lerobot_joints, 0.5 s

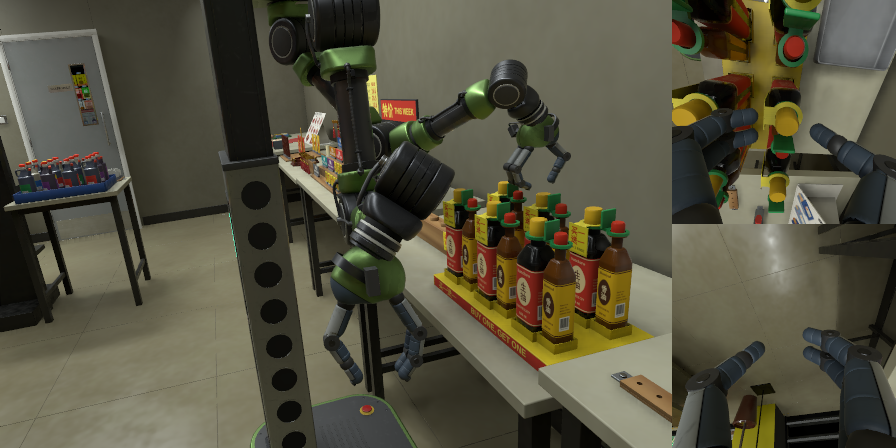R joints 97 4 114 -41 -104 -99, -40 -641 196, -3 -21 -98, 99 -17 1, 42, tips 0 -30 145, 12 29 147, -12 29 146. L joints -57 38 79 -35 -91 -133, 479 -263 280, 4 3 -100, 100 -1 4, 51, tips 0 35 132, 12 -33 133, -12 -33 133. Torso joints 674. Base. Camera -192 -1118 536, 23 93 -29, 96 -27 -10
{"right_j1.pos": 96.9, "right_j2.pos": 4.4, "right_j3.pos": 114.4, "right_j4.pos": -41.4, "right_j5.pos": -104.3, "right_j6.pos": -98.7, "right_grip.pos": 33, "right_thumb_x.pos": 0.0, "right_thumb_y.pos": -30.0, "right_thumb_z.pos": 145.0, "right_index_x.pos": 11.5, "right_index_y.pos": 28.8, "right_index_z.pos": 146.7, "right_middle_x.pos": -11.5, "right_middle_y.pos": 28.6, "right_middle_z.pos": 146.4, "left_j1.pos": -56.9, "left_j2.pos": 37.5, "left_j3.pos": 79.2, "left_j4.pos": -34.9, "left_j5.pos": -90.7, "left_j6.pos": -132.8, "left_grip.pos": 41, "left_thumb_x.pos": 0.0, "left_thumb_y.pos": 35.0, "left_thumb_z.pos": 132.1, "left_index_x.pos": 11.5, "left_index_y.pos": -33.4, "left_index_z.pos": 132.9, "left_middle_x.pos": -11.5, "left_middle_y.pos": -33.4, "left_middle_z.pos": 132.9, "t1.pos": 673.5, "forward.pos": 0.0, "left.pos": 0.0, "turn_left.pos": 0.0}

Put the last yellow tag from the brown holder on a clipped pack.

{"right_j1.pos": 96.9, "right_j2.pos": 4.5, "right_j3.pos": 114.3, "right_j4.pos": -41.4, "right_j5.pos": -104.3, "right_j6.pos": -98.7, "right_grip.pos": 33, "right_thumb_x.pos": 0.0, "right_thumb_y.pos": -29.5, "right_thumb_z.pos": 145.1, "right_index_x.pos": 11.5, "right_index_y.pos": 28.9, "right_index_z.pos": 146.6, "right_middle_x.pos": -11.5, "right_middle_y.pos": 28.5, "right_middle_z.pos": 146.2, "left_j1.pos": -46.8, "left_j2.pos": 21.9, "left_j3.pos": 106.3, "left_j4.pos": -30.2, "left_j5.pos": -94.7, "left_j6.pos": -146.1, "left_grip.pos": 41, "left_thumb_x.pos": 0.0, "left_thumb_y.pos": 35.0, "left_thumb_z.pos": 131.3, "left_index_x.pos": 11.5, "left_index_y.pos": -33.8, "left_index_z.pos": 133.0, "left_middle_x.pos": -11.5, "left_middle_y.pos": -33.8, "left_middle_z.pos": 133.0, "t1.pos": 673.5, "forward.pos": 0.0, "left.pos": -0.1, "turn_left.pos": 0.0}
